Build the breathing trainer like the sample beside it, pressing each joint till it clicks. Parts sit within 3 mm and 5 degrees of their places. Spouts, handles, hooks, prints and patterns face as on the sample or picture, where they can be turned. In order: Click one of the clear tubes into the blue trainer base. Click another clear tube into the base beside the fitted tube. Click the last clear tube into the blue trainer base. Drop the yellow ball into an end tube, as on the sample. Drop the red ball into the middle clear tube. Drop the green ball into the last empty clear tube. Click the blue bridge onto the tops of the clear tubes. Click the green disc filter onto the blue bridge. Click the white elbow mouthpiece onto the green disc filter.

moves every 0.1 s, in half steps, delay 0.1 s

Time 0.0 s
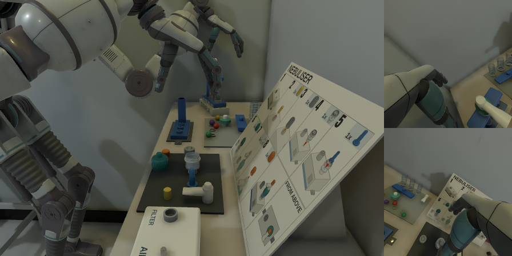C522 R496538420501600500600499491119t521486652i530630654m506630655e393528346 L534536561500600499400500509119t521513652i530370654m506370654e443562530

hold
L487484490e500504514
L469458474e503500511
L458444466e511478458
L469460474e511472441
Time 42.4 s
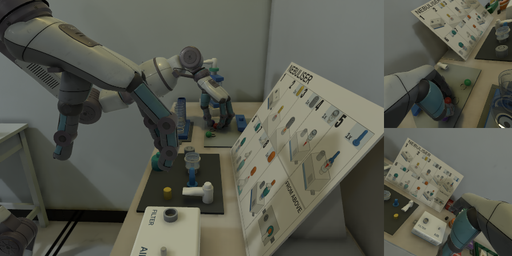C522 R473538330501600500600499492119t521486652i530630654m506630655e371528255 L519589481500600499418500557023t522463653i530420654m506418654e396575499

hold
Lt500498500i500503500m500503500
Lt500495500i500506500m500506500
hold
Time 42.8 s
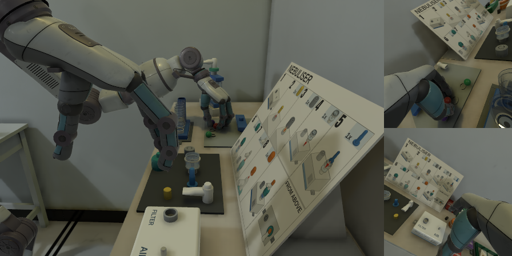C522 R473538330501600500600499492119t521486652i530630654m506630655e371528255 L519589481500600499418501557022t522463653i530421655m506421655e396575499

Lt500496500i500506500m500506500
Lt500499499i500501499m500501499
Lt500496499i500502499m500502499
Lt500492497i500503498m500502498
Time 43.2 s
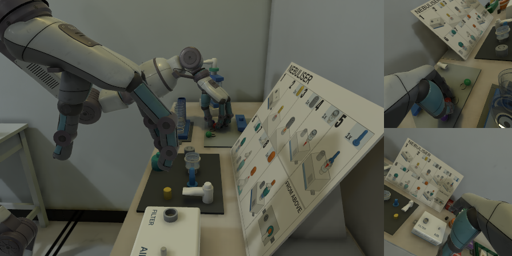C522 R473538330501600500600499492119t521486652i530630654m506630655e371528255 L519589481500600499418501557015t522461653i530427654m506425655e396575499

Lt500492498
L500492500t500495499
L500478500500498500500i500502500
L496456499500496500500
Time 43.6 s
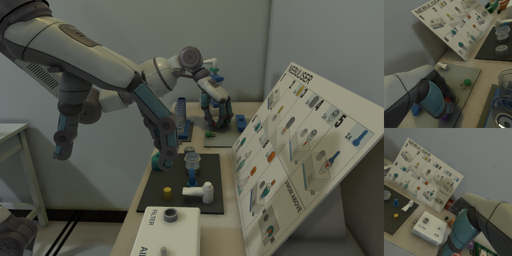C522 R473538330501600500600499492119t521486652i530630654m506630655e371528255 L519588481500600499418501557013t522459653i530427654m505424654e396575499

L490434499500494500500
L477418497500494500500
L462414493500492503500e506496503
L443424489500492503500t500494498i500503499m501504499e492506500
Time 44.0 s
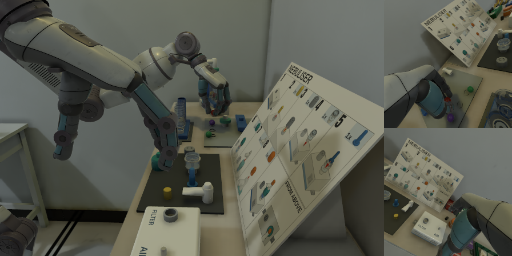C522 R473538330501600500600499492119t521486652i530630654m506630655e371528255 L516574480500600499416501554013t522459653i530427654m505424654e398573501

L426436483500492500500t500493498e476514501
L414452484500492500500t500492498i500504499e463520503
L407464483499492501500m500505498e456524501
L412478483500492503500e453524499
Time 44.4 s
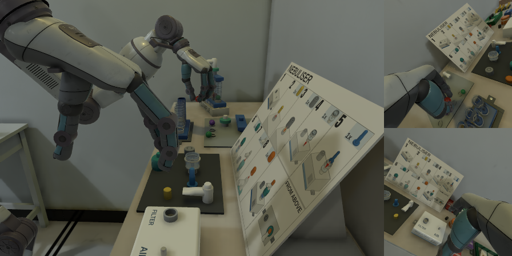C522 R473538330501600500600499492119t521486652i530630654m506630655e371528255 L500561477501600499412501548012t522459653i530428654m506424655e394576501

L424492486500494503500e455522497
L446508489500496503500
L475522494
L493520499t500494498i499503499
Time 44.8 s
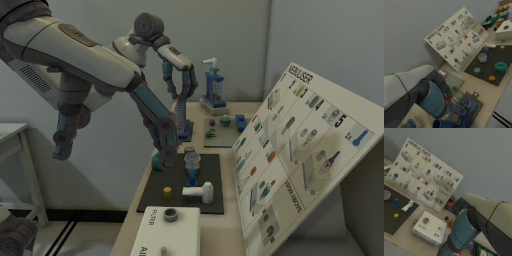C522 R473538330501600500600499492119t521486652i530630654m506630655e371528255 L486560475501600500410501545012t522459653i530428654m506425655e384581501

Lt500495499i500502500m500504499
L500504500499500501500
Li500502499
hold
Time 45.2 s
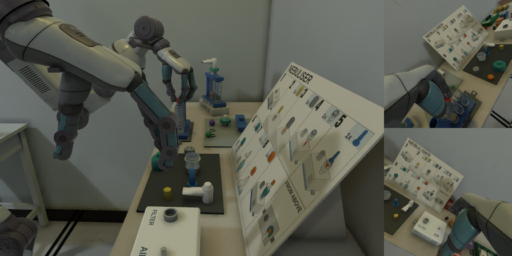C522 R473538330501600500600499492119t521486652i530630654m506630655e371528255 L486562475500600499410500544012t522459653i530428655m505425655e382581501

L501500499
L503502497
Lt500497499i500501500m500502499
Lt500501500i500501500m500501500
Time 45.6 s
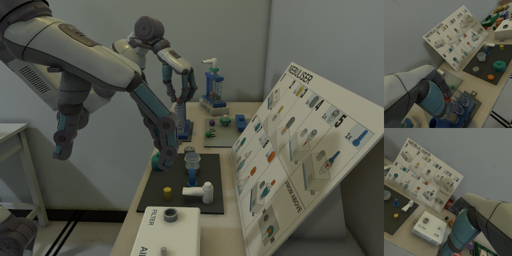C522 R473538330501600500600499492119t521486652i530630654m506630655e371528255 L486563474500600499410500545012t522459653i530428654m505425655e382581500

Li500499500m500499500
hold
Lt500501500i500498500m500498500
Li500498500
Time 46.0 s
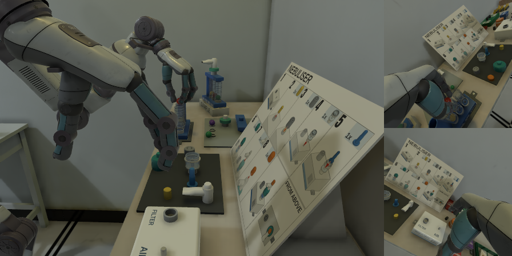C522 R473538330501600500600499492119t521486652i530630654m506630655e371528255 L486563474500600499410500545015t522461653i530427654m505424655e382581500

Lt500504500i500496500m500496500
Lt500503500i500496500
Lt500502500i500496501
hold
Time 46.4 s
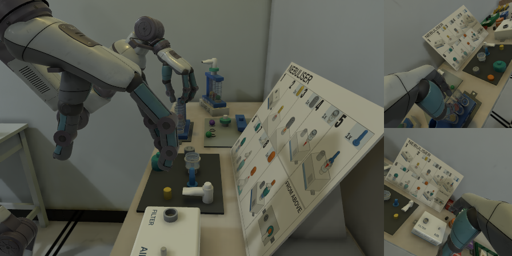C522 R473538330501600500600499492119t521486652i530630654m506630655e371528255 L486563474500600499410500545022t522464653i530423654m505420655e382581500

L501494499t500502500i500496500m501498499
L503480497500498500500
L520476492500496500500t500502500i500497500
L547482479500494500500m500499500
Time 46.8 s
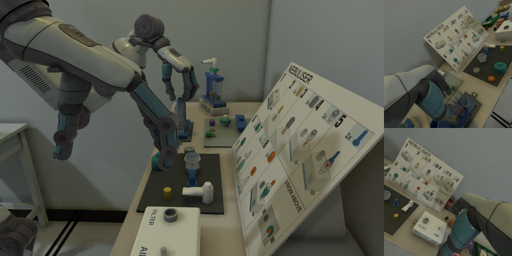C522 R473538330501600500600499492119t521486652i530630654m506630655e371528255 L487560474500600499410500544026t522465653i530419654m506418654e383581500

L569498470500492500500
L581516465500492500500e550488465
L579536466501490499500e535496459
L572554468501490499500
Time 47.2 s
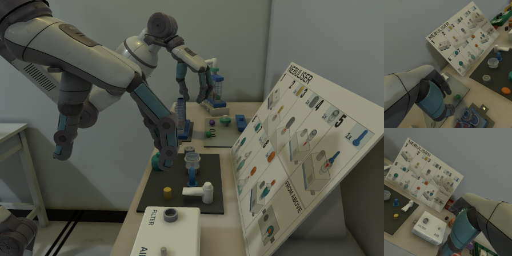C522 R473538330501600500600499492119t521486652i530630654m506630655e371528255 L501561468499600499408499539028t522466653i530418655m506418654e393578496

L555566476500490497500
L535574485500492497500
L518566493500494497500
L507550496500494497500
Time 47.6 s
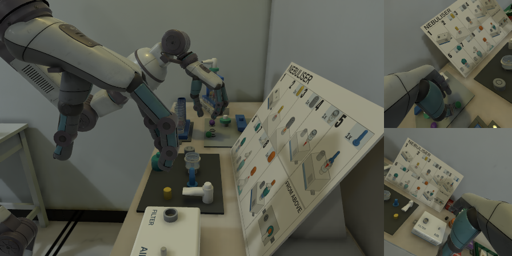C522 R473538330501600500600499492119t521486652i530630654m506630655e371528255 L512575463499600499406499533028t522466653i530418655m506418654e395579490

L503530500
hold
hold
hold
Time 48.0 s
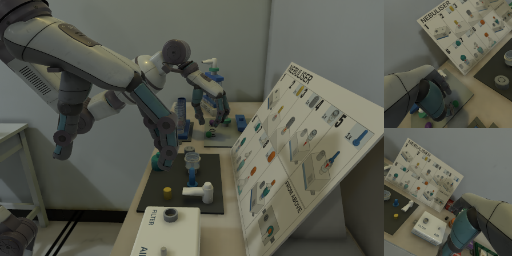C522 R473538330501600500600499492119t521486652i530630654m506630655e371528255 L512580463500600499405500531028t522466653i530418655m506418654e392581488

L499512501
L499522501
L499534501
L500538500t500498500i500502500m500501500
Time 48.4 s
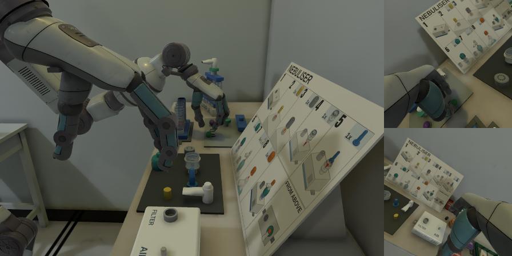C522 R473538330501600500600499492119t521486652i530630654m506630655e371528255 L512583463500600499405500531028t522466653i530418655m506418654e391581488

L500534500m500500501
L500524500t500495499i500504499m500501500
L500514500t500499500i500501500m500502500
hold
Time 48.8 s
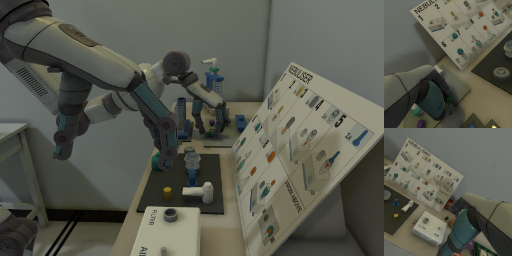C522 R473538330501600500600499492119t521486652i530630654m506630655e371528255 L512589463500600499405500531023t522463653i530421654m506418655e388583488

hold
Lt500499500i500502500m500501500
Lt500496500i500506500m500504500
Lm500505500
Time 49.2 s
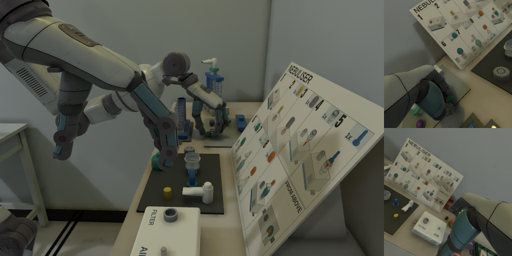C522 R473538330501600500600499492119t521486652i530630654m506630655e371528255 L512589463500600499405500531022t522463653i530421655m506420654e388583488

Lt500496500i500506500m500505500
Lt500501500i500500499m500505500
Lt500498499i500504499m500500499
Lt501494498i500506498m500500499
